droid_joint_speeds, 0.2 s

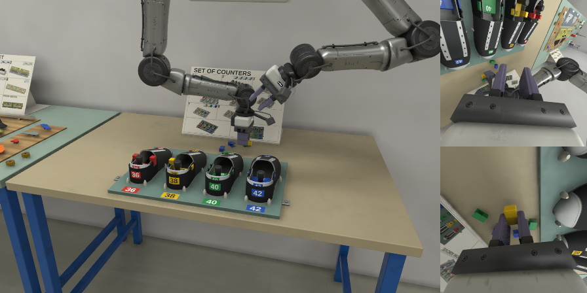R joints 3 12 -107 92 -1 -80 20, -40 20 55, 0 0 -100, 100 -5 0, 17. L joints -5 52 -59 136 40 -45 60, 159 92 266, 0 -71 -71, 0 -71 71, 27. Torso joints 612. Base. Camera 1134 217 538, -89 -22 -39, -24 97 2

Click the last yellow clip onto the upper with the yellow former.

[0.10, 0.08, 0.00, 0.18, 0.04, -0.01, -0.03, 1.00, 0.01, 0.00, 0.00, 0.00, 0.00, 0.00, 0.00, 0.71, 0.000, 0.000, 0.000, 0.00]
